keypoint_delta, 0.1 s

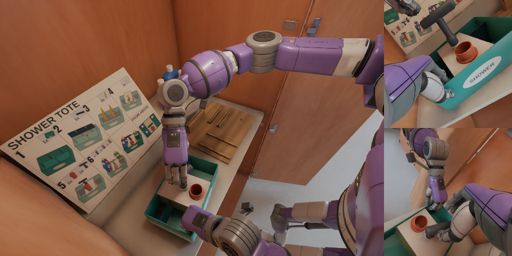R -59 468 264, -2 100 -3, -1 -3 -100, 50, tips 15 14 124, 21 79 125, 4 79 125, -13 80 122. L -25 620 156, -6 100 4, 85 8 -52, 0, tips 16 -42 124, 21 -54 125, 4 -52 125, -13 -50 121. Base. Camera 697, -5 74 67, 100 7 0

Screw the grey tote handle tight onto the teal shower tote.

R503501501498498511508502502t500500500i500500500m500500500r500500500 L500504500505500497497499501t505462477i498521489m501511495r502507496 B500500500
